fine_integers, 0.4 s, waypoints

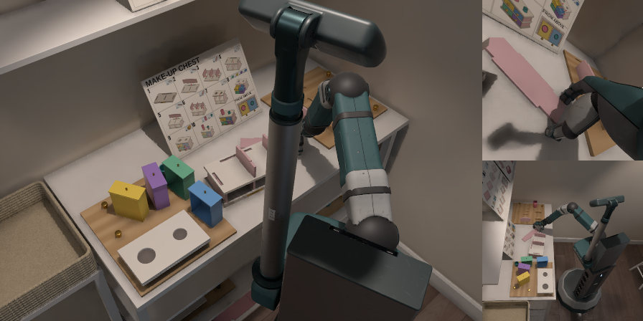R 581 362 795, 1 1 -100, 83 55 2, 62, tips 15 9 124, 21 85 125, 4 85 126. Base. Camera -578 -23 1980, 61 32 -73, 47 -88 0
58053,36168,79541,14847,27588,242,6153,1536,863,12440,2128,8541,12535,433,8490,12562,0,0,0

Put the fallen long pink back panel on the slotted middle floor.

57890,37778,79561,14484,27788,222,6086,1543,864,12442,2122,8518,12535,435,8479,12562,0,0,0
